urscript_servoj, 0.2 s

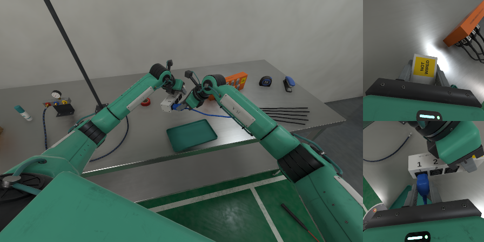R joints 66 -3 -64 68 -105 66 -28, 638 239 134, 3 65 -76, 100 -5 -1, 29. L joints 47 37 -35 88 -134 72 26, 767 297 116, 60 -18 -78, -8 -98 17, 50. Torso joints 617. Camera 132 33 608, 64 26 -73, 37 -93 0
servoj([1.1483, -0.0554, -1.1234, 1.1810, -1.8348, 1.1566, -0.4844]) # right
rq_move(188) # right
servoj([0.8139, 0.6468, -0.6048, 1.5435, -2.3381, 1.2534, 0.4575]) # left
rq_move(139) # left
set_torso([0.617])

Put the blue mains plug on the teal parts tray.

servoj([1.1523, -0.0583, -1.1212, 1.1672, -1.8179, 1.1647, -0.5116]) # right
rq_move(210) # right
servoj([0.8163, 0.6464, -0.6051, 1.5425, -2.3368, 1.2583, 0.4584]) # left
rq_move(163) # left
